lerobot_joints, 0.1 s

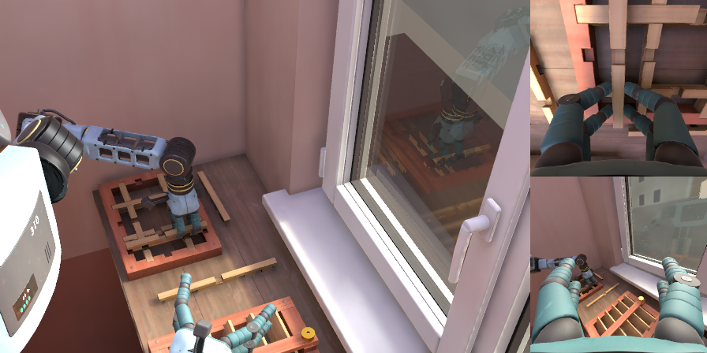R joints 28 27 -7 120 -80 69 -116, 447 -50 1220, 17 98 -7, 98 -17 -13, 112, tips 19 -66 131, 19 66 131, -19 66 131, -19 -66 131. L joints -49 43 34 124 53 -87 -57, 249 443 834, 1 -1 -100, -50 86 -1, 9, tips 19 12 129, 19 -13 130, -19 -13 130, -19 12 130. Torso joints 739. Base. Camera 590 -692 2076, -10 73 -67, 99 15 1
{"right_j1.pos": 27.8, "right_j2.pos": 26.7, "right_j3.pos": -7.4, "right_j4.pos": 119.6, "right_j5.pos": -80.1, "right_j6.pos": 68.9, "right_j7.pos": -116.2, "right_grip.pos": 100, "right_thumb_x.pos": 18.6, "right_thumb_y.pos": -65.8, "right_thumb_z.pos": 131.2, "right_index_x.pos": 18.6, "right_index_y.pos": 65.7, "right_index_z.pos": 131.2, "right_middle_x.pos": -18.6, "right_middle_y.pos": 65.7, "right_middle_z.pos": 131.2, "right_ring_x.pos": -18.6, "right_ring_y.pos": -65.7, "right_ring_z.pos": 131.2, "left_j1.pos": -49.4, "left_j2.pos": 42.9, "left_j3.pos": 34.3, "left_j4.pos": 124.3, "left_j5.pos": 53.1, "left_j6.pos": -86.7, "left_j7.pos": -57.4, "left_grip.pos": 8, "left_thumb_x.pos": 18.6, "left_thumb_y.pos": 11.9, "left_thumb_z.pos": 129.3, "left_index_x.pos": 18.6, "left_index_y.pos": -13.1, "left_index_z.pos": 129.7, "left_middle_x.pos": -18.6, "left_middle_y.pos": -12.8, "left_middle_z.pos": 130.2, "left_ring_x.pos": -18.6, "left_ring_y.pos": 12.2, "left_ring_z.pos": 130.2, "t1.pos": 738.9, "forward.pos": 0.0, "left.pos": 0.0, "turn_left.pos": 0.0}

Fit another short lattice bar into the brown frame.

{"right_j1.pos": 27.8, "right_j2.pos": 26.7, "right_j3.pos": -7.4, "right_j4.pos": 119.6, "right_j5.pos": -80.1, "right_j6.pos": 68.9, "right_j7.pos": -116.2, "right_grip.pos": 100, "right_thumb_x.pos": 18.6, "right_thumb_y.pos": -65.8, "right_thumb_z.pos": 131.2, "right_index_x.pos": 18.6, "right_index_y.pos": 65.7, "right_index_z.pos": 131.2, "right_middle_x.pos": -18.6, "right_middle_y.pos": 65.7, "right_middle_z.pos": 131.2, "right_ring_x.pos": -18.6, "right_ring_y.pos": -65.7, "right_ring_z.pos": 131.2, "left_j1.pos": -49.0, "left_j2.pos": 43.1, "left_j3.pos": 33.3, "left_j4.pos": 123.4, "left_j5.pos": 52.7, "left_j6.pos": -85.9, "left_j7.pos": -57.6, "left_grip.pos": 0, "left_thumb_x.pos": 18.6, "left_thumb_y.pos": -16.2, "left_thumb_z.pos": 113.2, "left_index_x.pos": 18.6, "left_index_y.pos": 28.6, "left_index_z.pos": 96.6, "left_middle_x.pos": -18.6, "left_middle_y.pos": 29.0, "left_middle_z.pos": 96.2, "left_ring_x.pos": -18.6, "left_ring_y.pos": -30.1, "left_ring_z.pos": 95.4, "t1.pos": 738.9, "forward.pos": 0.2, "left.pos": 0.0, "turn_left.pos": 0.0}
